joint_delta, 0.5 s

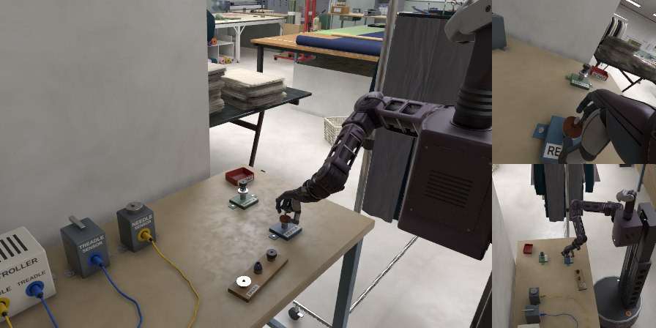R joints 86 32 -124 122 -158 72 -38, 455 -49 43, 11 30 -95, 94 -35 0, 29, tips 13 11 91, 13 67 91, 5 37 63, -8 34 55, -18 33 50. Torso joints 717. Base. Camera -49 740 667, 57 -69 -44, -76 -64 2

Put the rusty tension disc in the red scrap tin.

R497500499498497499501492t500505500i501493501l500500500 B500500500
